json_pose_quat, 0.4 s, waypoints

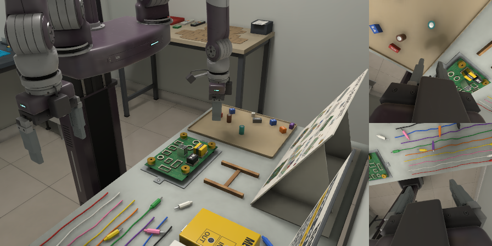R 299 -428 243, 0 1 -100, 0 -100 -1, 94. L 364 116 84, 0 0 -100, 43 -90 0, 34. Base. Camera 833 -739 606, -50 71 -50, 82 57 -2
{"right": {"position": [0.299, -0.428, 0.243], "rotation": [0.004, -1.000, 0.000, 0.001], "gripper": 0.094}, "left": {"position": [0.364, 0.116, 0.084], "rotation": [0.001, 0.975, 0.222, 0.001], "gripper": 0.034}, "base": [0.000, 0.000, 0.000]}

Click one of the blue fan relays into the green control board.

{"right": {"position": [0.299, -0.427, 0.244], "rotation": [0.003, -1.000, 0.000, 0.001]}, "left": {"position": [0.340, 0.279, 0.059], "rotation": [0.000, 0.913, 0.407, 0.002]}}
